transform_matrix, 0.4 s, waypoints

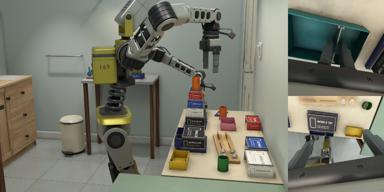R 362 -293 375, 0 0 -100, 0 -100 0, 110. L 507 292 34, 1 0 -100, -38 -93 0, 16. Base. Camera -120 -1643 577, 14 97 -22, 99 -15 -2
right matrix: 1.000 -0.001 0.001 0.362 -0.001 -1.000 0.000 -0.293 0.001 0.000 -1.000 0.375; gripper: 0.110
left matrix: 0.926 -0.377 0.011 0.507 -0.377 -0.926 -0.002 0.292 0.011 -0.002 -1.000 0.034; gripper: 0.016
base: 0.000 0.000 0.000

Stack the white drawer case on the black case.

right matrix: 1.000 -0.002 0.001 0.362 -0.002 -1.000 0.000 -0.293 0.001 0.000 -1.000 0.376
left matrix: 0.926 -0.377 0.013 0.507 -0.377 -0.926 -0.003 0.292 0.013 -0.003 -1.000 0.046
